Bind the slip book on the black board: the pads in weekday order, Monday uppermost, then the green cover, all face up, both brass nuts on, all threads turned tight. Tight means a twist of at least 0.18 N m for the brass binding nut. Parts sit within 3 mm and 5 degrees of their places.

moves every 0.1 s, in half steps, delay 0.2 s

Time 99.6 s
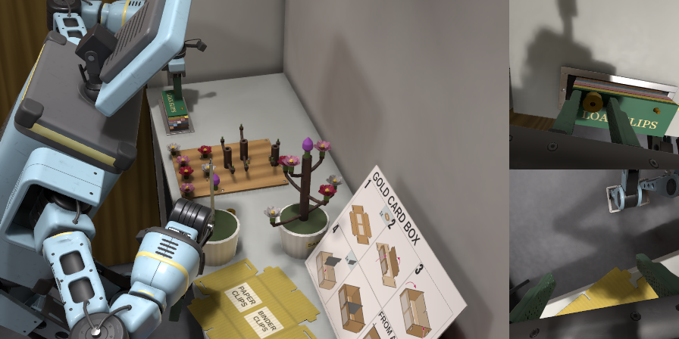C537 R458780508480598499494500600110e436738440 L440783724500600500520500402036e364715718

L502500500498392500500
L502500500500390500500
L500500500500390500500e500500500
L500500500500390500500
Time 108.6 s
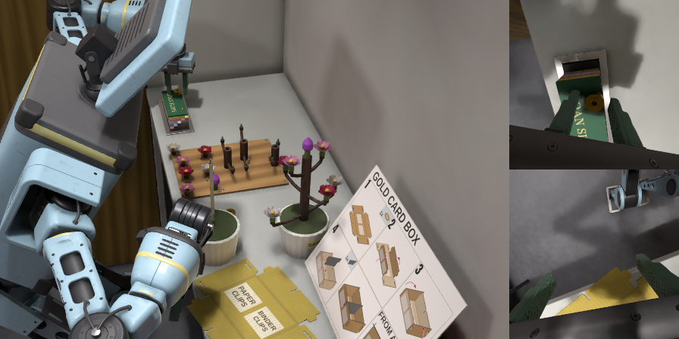C537 R458780508480598499494500600110e436738440 L440783724500600500599500488040e364714718

L519462448500492500500
L528478421500490500500e525514513
L534494405500488500500
L538500402498488500500
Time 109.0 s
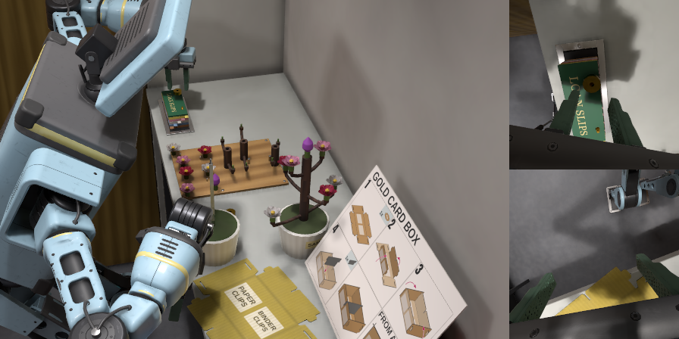C537 R458780508480598499494500600110e436738440 L442776719500600500600500491040e365714718

L537502400498488500500
L537502400498486500500
L535500400500486500500
L535500400500486502500
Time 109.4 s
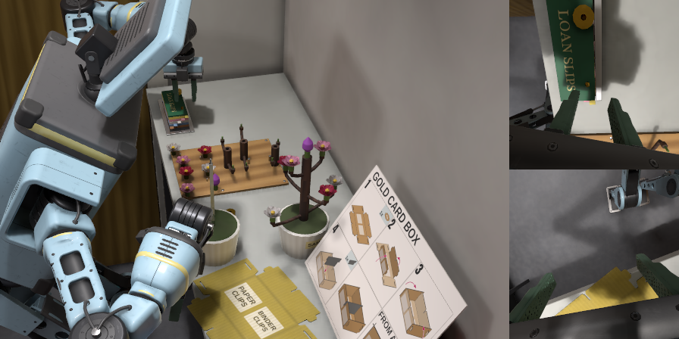C537 R458780508480598499494500600110e436738440 L449776698500600500600500499040e376717722

L536502402498486500500
L536502402498486500500
L535500400500486500500
L535500400500486500500e630540478
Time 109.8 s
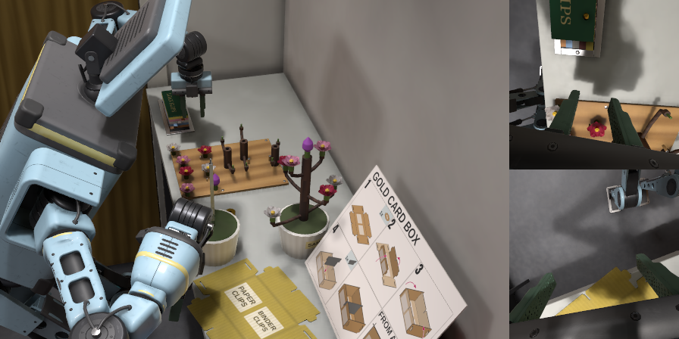C537 R458780508480598499494500600110e436738440 L456776676500600500600500510040e397725726

L537500400498486500500e630530462
L536500402498486500500
L537500400500486500500
L537500400500488500500
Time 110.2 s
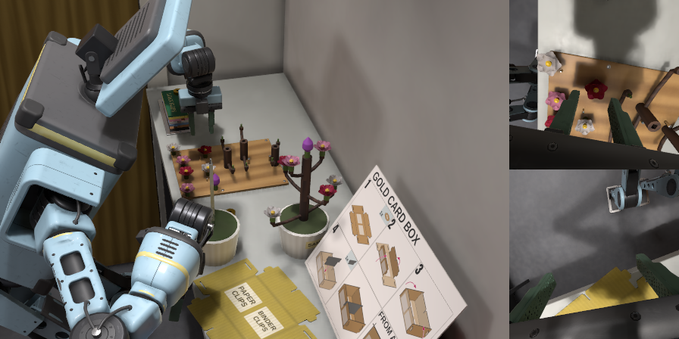C537 R458780508480598499494500600110e436738440 L464776655500600500598500520040e425734721

L535500400498488500500e601498430
L535502402498486500500e592486425
L535500402500486500500e587484418
L535500400500488500500e579476413
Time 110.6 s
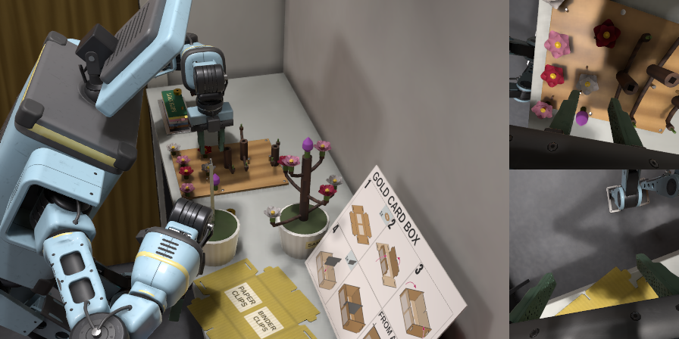C537 R458780508480598499494500600110e436738440 L471776633500600500596500529040e450738706

L537502400498488500500e568480412
L534514404498486500500e555498414
L531530413498488500500
L525550431498492500500
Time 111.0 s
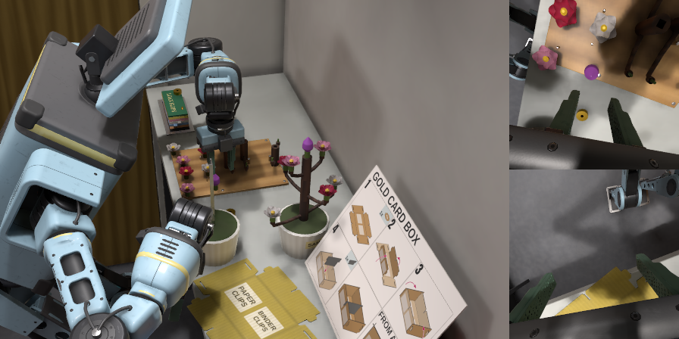C537 R458780508480598499494500600110e436738440 L479776612500600501592500538040e467733687

L518560452
L511548473
L506530487
L501514494
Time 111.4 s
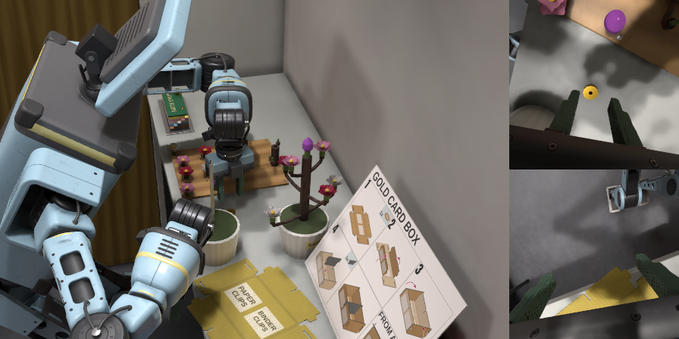C537 R458780508480598499494500600110e436738440 L484785597500600500590500544040e473738673

hold
hold
L498506502
L496514501
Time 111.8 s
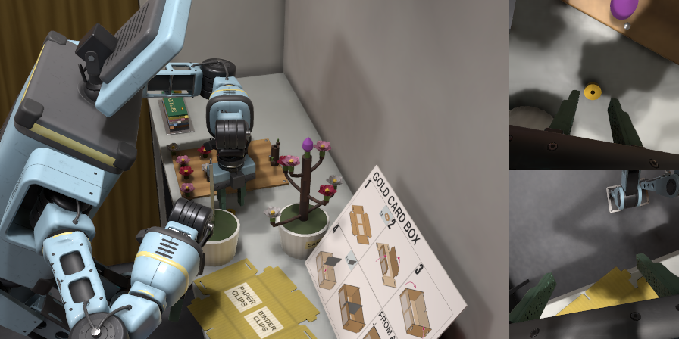C537 R458780508480598499494500600110e436738440 L485789595500600500590500544040e474741671

L496524501
L498530502
L498528502
L500518500
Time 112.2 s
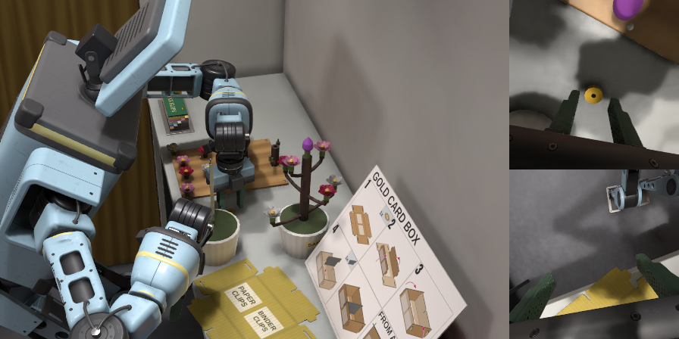C537 R458780508480598499494500600110e436738440 L484793595500600500590500544040e473743672

L500508500
hold
hold
hold
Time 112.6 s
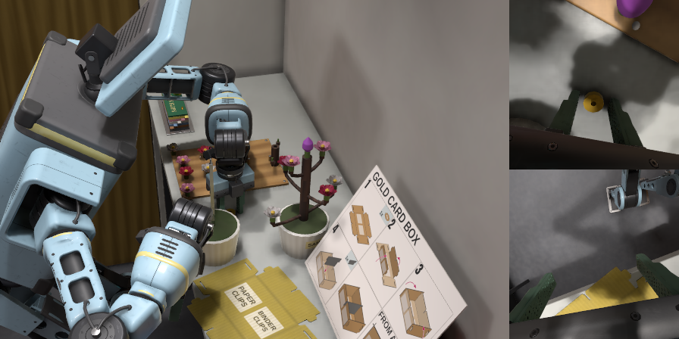C537 R458780508480598499494500600110e436738440 L484796595500600500590500544040e473745672

L500500500500500500476
hold
hold
hold
L500494500
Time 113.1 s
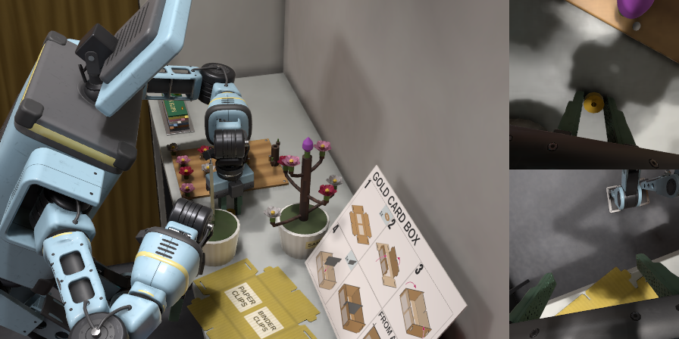C537 R458780508480598499494500600110e436738440 L484796595500600500590500544025e473745672

L500482500
L499460506500488500500
L494436517500468500500e502462512
L486422534502444500500
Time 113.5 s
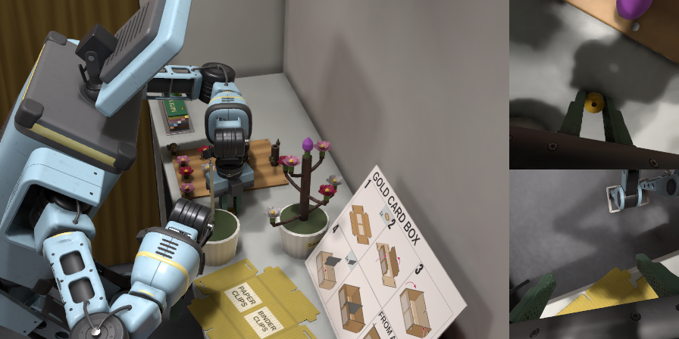C537 R458780508480598499494500600110e436738440 L484795595500600500590500544025e473744672

L479418552500424500500
L475430569500412500500
L467450585500408502500
L464472594500408502500
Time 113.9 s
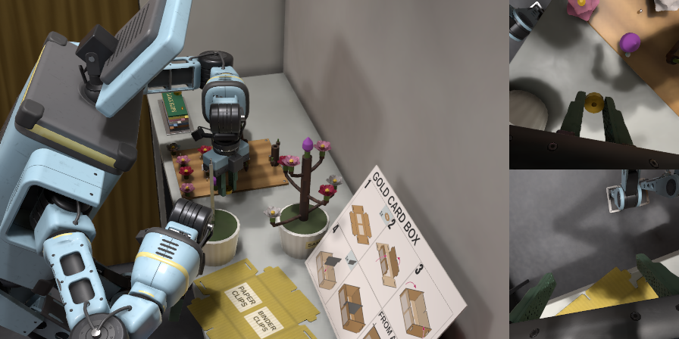C537 R458780508480598499494500600110e436738440 L481779602501600500567500574025e472736678

L464490598500408502500e430488592
L461500600502408502500e420488593
L461500600502408502500
L461500600500408500500
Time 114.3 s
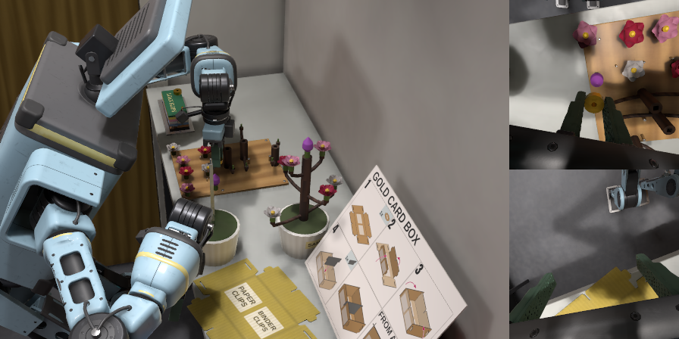C537 R458780508480598499494500600110e436738440 L474772621501600500505500600025e460733696

L463502600500408500500
L463502600500408500500
L463500600500408502500
L461500600500408502500
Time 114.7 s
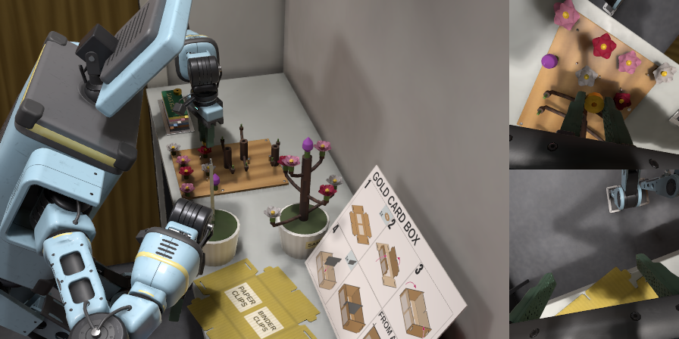C537 R458780508480598499494500600110e436738440 L465772646501600500434501575025e432730718

L461500600502410500500
L463502600502410500500
L463500600500408500500
L463500600500408500500
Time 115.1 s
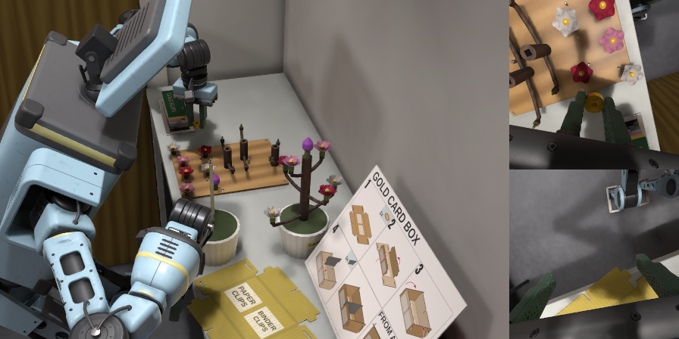C537 R458780508480598499494500600110e436738440 L458773665500600500403500525025e410728725

L461500600500410500500e385482488
L464500596500414500500e402486482
L467500589500418500500e420490480
L473500571502434500500
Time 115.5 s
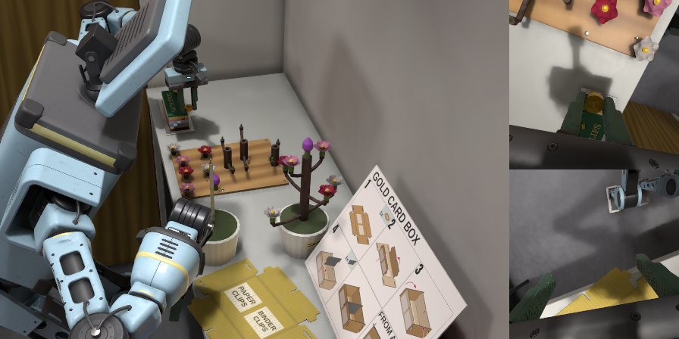C537 R458780508480598499494500600110e436738440 L451773686500600500409500458025e383723725

L482500548502456500500
L491500527500476500500
L497500512
hold
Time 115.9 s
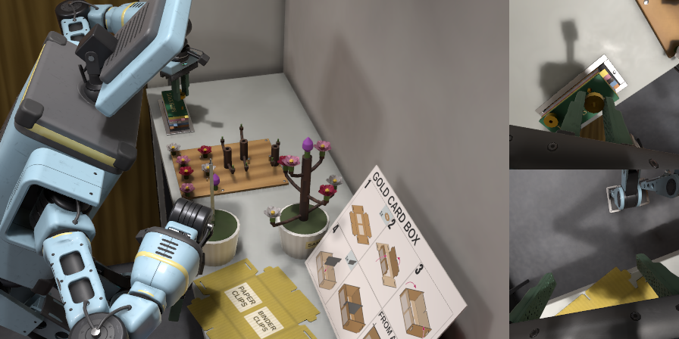C537 R458780508480598499494500600110e436738440 L445773701500600500440500420025e370721721

hold
hold
hold
L500510498
L502522498
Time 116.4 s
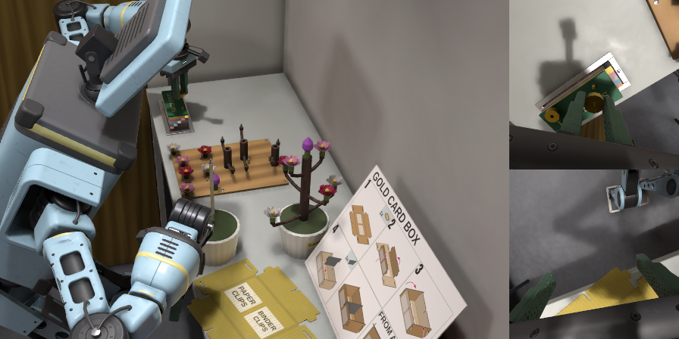C537 R458780508480598499494500600110e436738440 L444773703500600500443500418025e369720721

L504534500
L502538500
L500530500
L500518498
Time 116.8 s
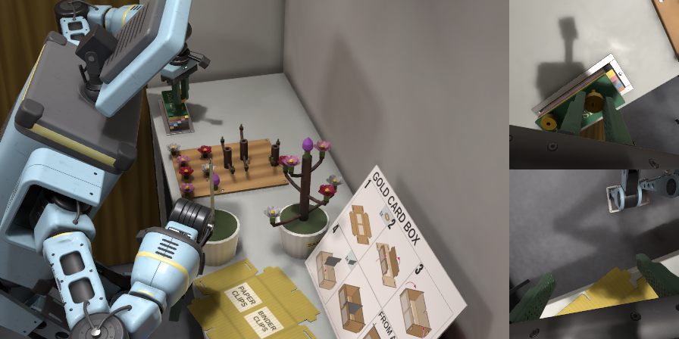C537 R458780508480598499494500600110e436738440 L445778703500600500443500418025e369720721

L500512500
L500510500
L500506500
hold
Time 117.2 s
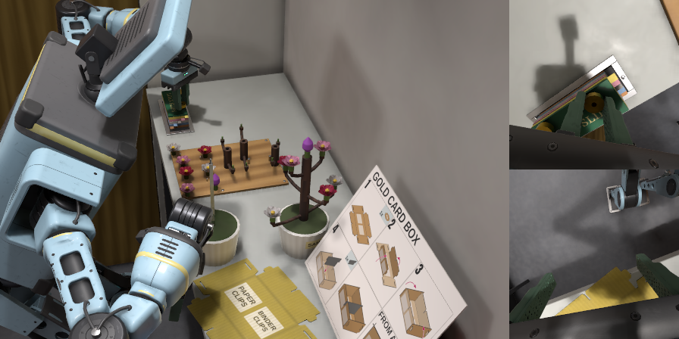C537 R458780508480598499494500600110e436738440 L445782703501600500443500418025e370720721

hold
L500502500500546500500e502506500
L500502498502592500500
L500502498502610500500
L500502498502612500500e502504500
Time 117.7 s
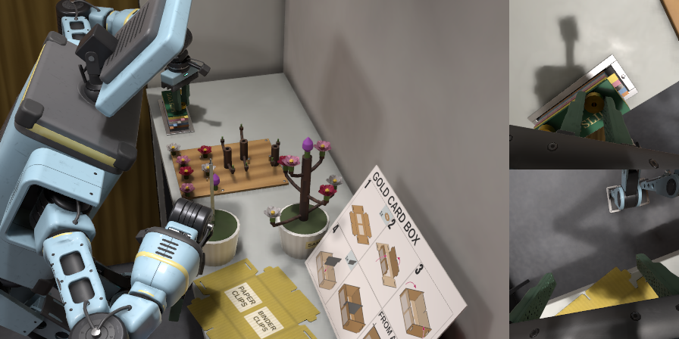C537 R458780508480598499494500600110e436738440 L445783703500600500433500426025e370720721

L500502498502614500500
L500502498502614500500
L500502498500614500500e502504500
L498500498500614500500
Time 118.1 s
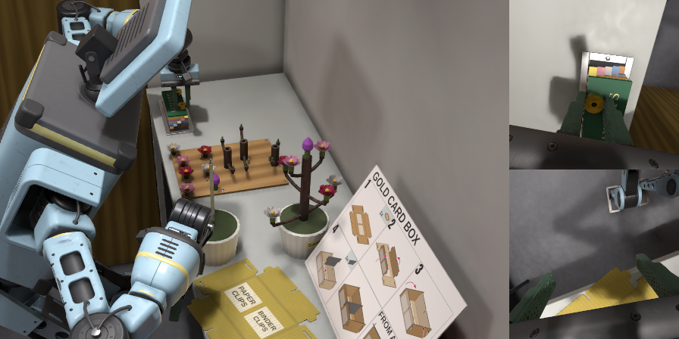C537 R458780508480598499494500600110e436738440 L445783703500600500400500498025e370720721

L498500498502612500500
L498500498502612500500e498500500
L498500498502614500500
L498500498502614500500
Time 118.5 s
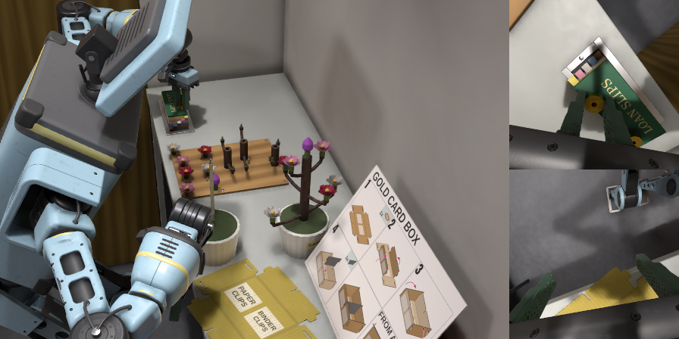C537 R458780508480598499494500600110e436738440 L445783703500600500431500572025e370720721

L498500500502614500500e498502500
L498500500502614500500
L498500500502612500500
L498502500502612500500e500504500
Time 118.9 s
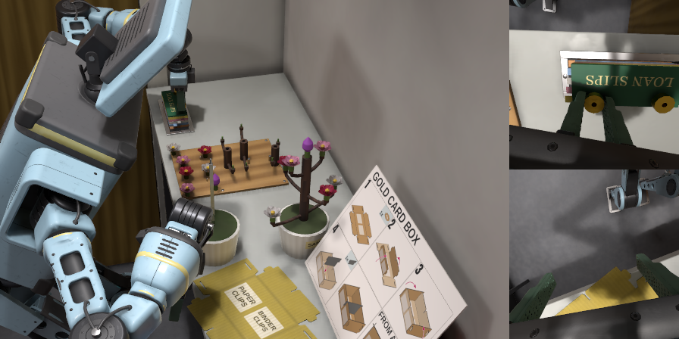C537 R458780508480598499494500600110e436738440 L445783703501600500507500600025e369720721

L498502500502612500500
L498502500502612500500
L500502500502612500500e502500500
L500502500502612500500
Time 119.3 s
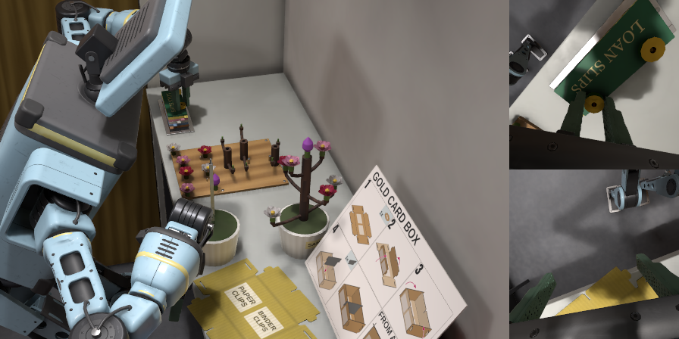C537 R458780508480598499494500600110e436738440 L445783703501600500578500562025e369721721

L500502500502612500500
L500500502502612500500e500500500
L500500502500614498500
L500500502500612498500e494506499
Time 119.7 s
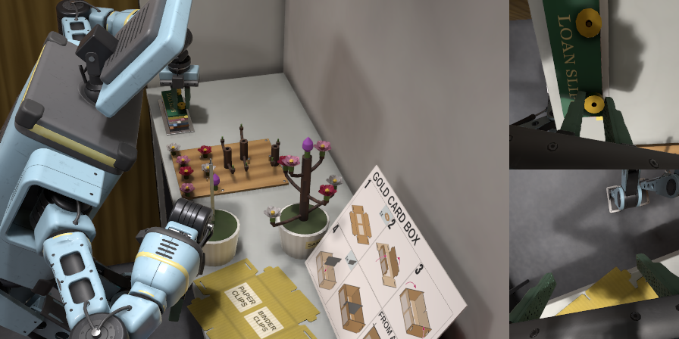C537 R458780508480598499494500600110e436738440 L445783703500600500599500485025e370720721

L500502500500612498500
L502502498500612500500
L500502498500612500500e498502500
L500500498500604498500
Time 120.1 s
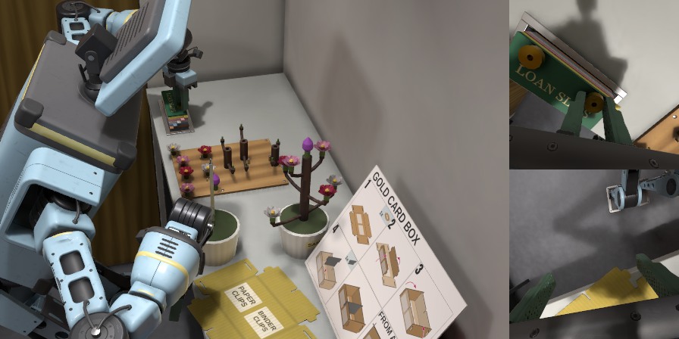C537 R458780508480598499494500600110e436737440 L445783703500600501546500411025e370720721

L500500500500566498500
L500500500500526500500
hold
hold
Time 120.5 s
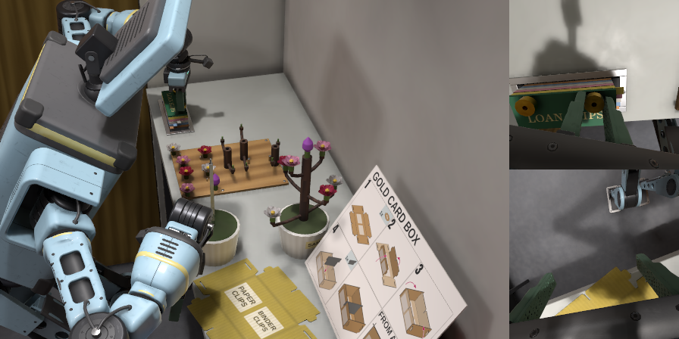C537 R458780508480598499494500600110e436738440 L445783703500600501489501401025e370721721

L500500500500498498511
hold
hold
hold
